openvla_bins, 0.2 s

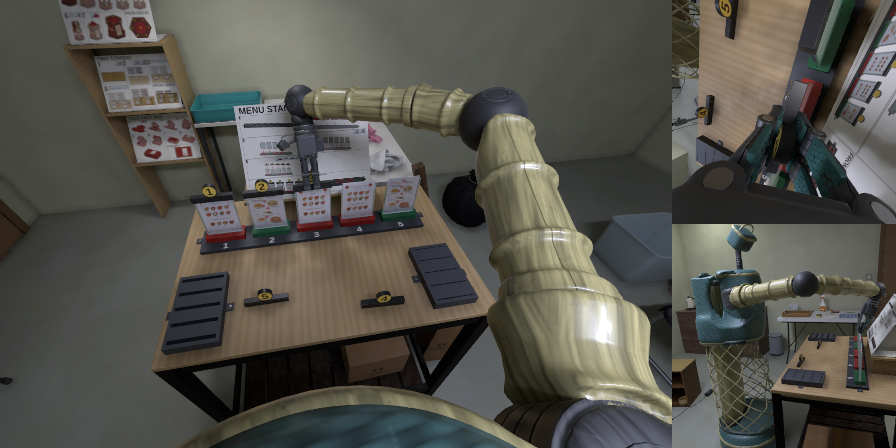R -76 -127 869, 9 90 42, -14 -40 90, 15. Base. Head -19 44. Camera 677, 0 -72 -70

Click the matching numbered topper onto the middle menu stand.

129 131 127 169 121 136 1 128 128 128 128 128
